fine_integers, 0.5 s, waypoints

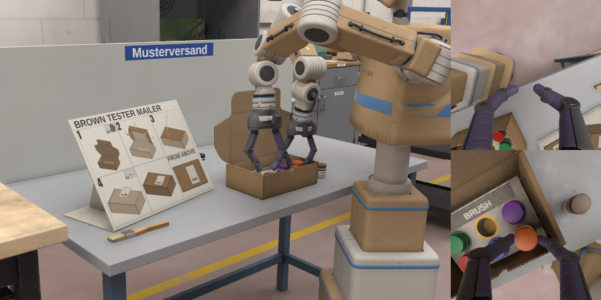R 268 -104 75, 3 -17 -99, -98 -18 0, 34, tips 0 -25 146, 0 25 146. L 399 202 151, -6 16 -99, 94 35 0, 25, tips 0 21 146, 0 -21 146. Base. Camera 550 1575 548, -3 -97 -25, -100 3 2
26827,-10399,7523,23209,-19355,1977,3354,0,-2533,14556,0,2481,14617,39901,20172,15090,-17118,-24607,-1474,2502,0,2105,14607,0,-2057,14624,0,0,0

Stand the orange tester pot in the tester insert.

26859,-10397,5624,23224,-19367,2021,3545,0,-2759,14566,0,2705,14632,39896,20160,15126,-17110,-24600,-1489,2520,0,2128,14614,0,-2091,14634,3,-5,0
